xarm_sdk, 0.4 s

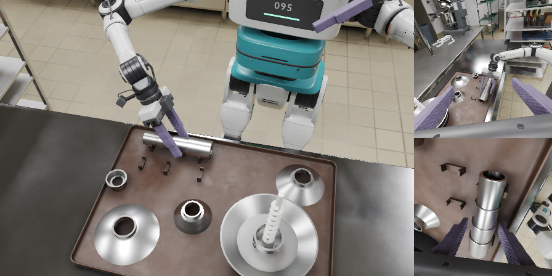R 466 -197 37, 16 51 -84, -97 -8 -24, 68. L 307 71 451, 42 -76 -49, -88 -48 -1, 128. Camera 1084 95 948, -58 -20 -79, -31 95 -1
right.set_servo_cartesian([466.0, -196.9, 36.8, -164.4, 29.0, -77.7])
right.set_gripper_position(450)
left.set_servo_cartesian([307.3, 70.7, 451.1, -179.3, -60.7, -61.9])
left.set_gripper_position(850)

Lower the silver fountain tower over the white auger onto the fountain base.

right.set_servo_cartesian([466.0, -197.0, 37.2, -164.3, 29.0, -77.7])
right.set_gripper_position(191)
